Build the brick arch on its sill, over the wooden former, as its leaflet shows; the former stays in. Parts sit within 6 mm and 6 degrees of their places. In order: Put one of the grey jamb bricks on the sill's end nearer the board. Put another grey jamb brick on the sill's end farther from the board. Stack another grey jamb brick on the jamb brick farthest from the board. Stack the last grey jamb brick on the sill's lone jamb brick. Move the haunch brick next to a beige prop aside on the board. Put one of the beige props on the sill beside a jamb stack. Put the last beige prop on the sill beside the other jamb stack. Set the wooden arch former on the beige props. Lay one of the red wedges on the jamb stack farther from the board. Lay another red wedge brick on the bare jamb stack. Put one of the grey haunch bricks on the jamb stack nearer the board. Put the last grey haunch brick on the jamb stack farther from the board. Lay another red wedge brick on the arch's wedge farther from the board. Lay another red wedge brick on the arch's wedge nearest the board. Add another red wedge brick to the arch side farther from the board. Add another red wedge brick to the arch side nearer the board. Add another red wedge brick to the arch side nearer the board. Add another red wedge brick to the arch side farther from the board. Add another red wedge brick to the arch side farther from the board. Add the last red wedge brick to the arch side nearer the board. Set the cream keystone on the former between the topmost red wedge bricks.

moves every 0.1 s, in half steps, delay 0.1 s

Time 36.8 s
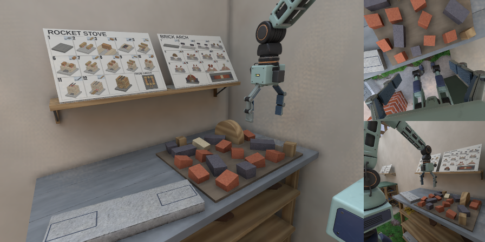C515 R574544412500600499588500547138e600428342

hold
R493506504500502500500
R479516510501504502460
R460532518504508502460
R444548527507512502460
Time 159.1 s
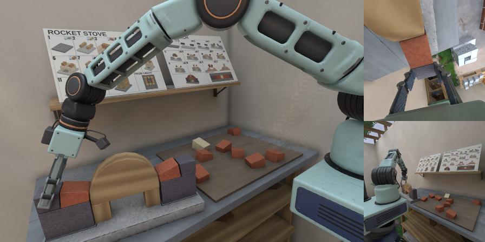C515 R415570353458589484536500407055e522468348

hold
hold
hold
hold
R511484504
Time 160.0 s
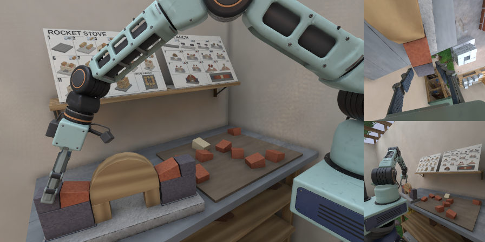C515 R419564354458589484536500407071e526463349

R547440534499500496503
R560444552498498494503
R568448568499496493500
R573456580499496490500
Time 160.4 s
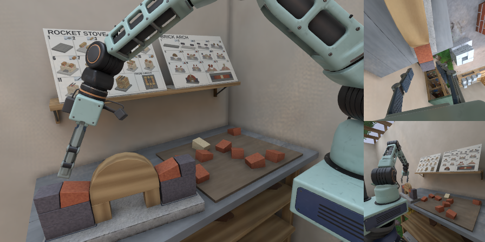C515 R429552362459590483536499407074e535452351

R574468581498496488500
R575482586501496489500
R576492587501496489500
R576506587501496489500
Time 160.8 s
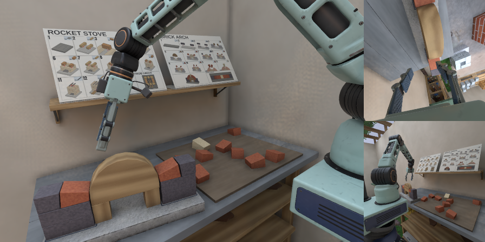C515 R445544380465592482539497408074e544446358

R575518589504496489500
R572530586505496490500
R570538582505496490500
R568546584505496490500
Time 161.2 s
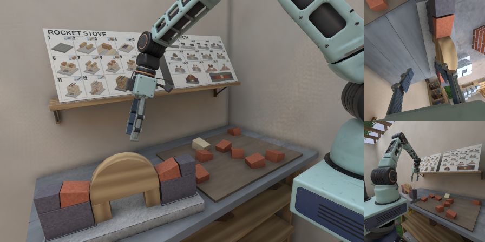C515 R462547398473595483541496409074e548445365

R567552582506496492500
R566556581506498492500
R564558579506498492500
R563562578506498492500
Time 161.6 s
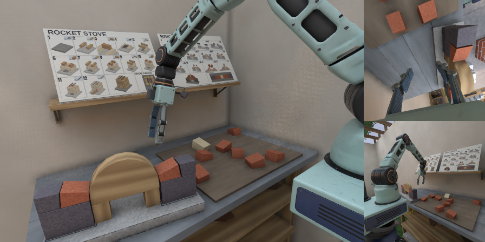C515 R477558416479597486544497410074e549448373

R562566576508496494500
R558568572506496495500
R553566565506498495500
R542558553
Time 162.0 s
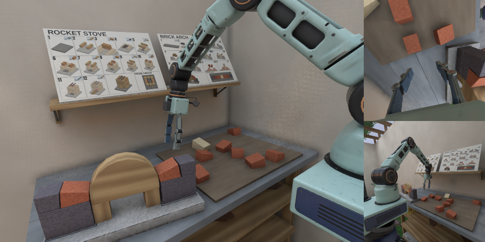C515 R491572433484598489546498411074e548454382

R529546538504500499500
R519534526504500499500
R512524514
R506516508502500499500
